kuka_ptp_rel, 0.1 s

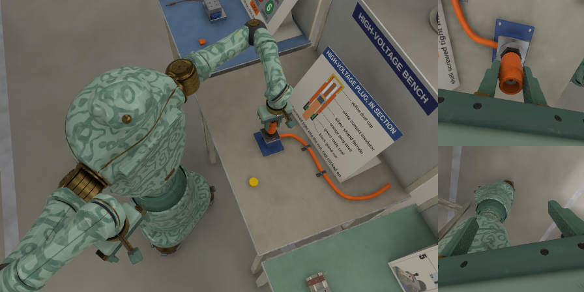R joints 150 58 -93 117 -104 146 -172, 318 -262 1233, 0 0 -100, 0 -100 0, 110. L joints 106 77 -90 125 133 -116 50, 389 347 999, 1 0 -100, -60 -80 0, 34. Torso joints 291. Base. Camera 622 -245 2075, -29 34 -90, 81 58 -4

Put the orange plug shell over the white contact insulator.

R: PTP_REL {A1 -0.02, A2 -0.05, A3 0.01, A4 -0.03, A5 0.01, A6 -0.02, A7 0.03}
L: PTP_REL {A1 -0.06, A2 0.02, A3 -0.02, A4 -0.02, A5 -0.09, A6 0.08, A7 -0.10}
L: GRIP(23.8)
